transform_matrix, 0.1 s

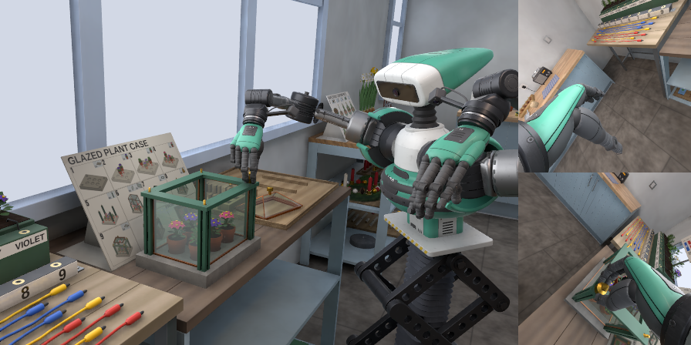R 529 -9 209, 0 -1 -100, 42 91 0, 19, tips 15 28 125, 24 63 126, 6 63 126, -10 41 66, -22 39 60. L 299 484 302, 0 1 -100, -91 -42 0, 96, tips 15 12 123, 21 -106 124, 4 -106 125, -13 -107 122, -28 -104 102. Base. Camera 753 1175 550, -19 -94 -26, -98 19 5
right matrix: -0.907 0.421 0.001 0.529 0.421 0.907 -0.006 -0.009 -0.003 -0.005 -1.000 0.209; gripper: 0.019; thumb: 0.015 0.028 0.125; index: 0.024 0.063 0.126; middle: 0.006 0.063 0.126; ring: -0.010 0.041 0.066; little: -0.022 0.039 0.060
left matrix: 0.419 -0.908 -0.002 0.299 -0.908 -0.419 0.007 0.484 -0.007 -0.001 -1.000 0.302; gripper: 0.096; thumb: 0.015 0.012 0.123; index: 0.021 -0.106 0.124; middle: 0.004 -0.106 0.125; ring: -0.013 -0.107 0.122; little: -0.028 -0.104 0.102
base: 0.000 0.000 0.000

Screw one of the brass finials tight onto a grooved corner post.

right matrix: -0.907 0.421 0.000 0.529 0.421 0.907 -0.006 -0.009 -0.003 -0.006 -1.000 0.208; gripper: 0.002; thumb: 0.018 0.055 0.113; index: 0.022 0.053 0.121; middle: 0.005 0.052 0.119; ring: -0.010 0.041 0.063; little: -0.021 0.040 0.058
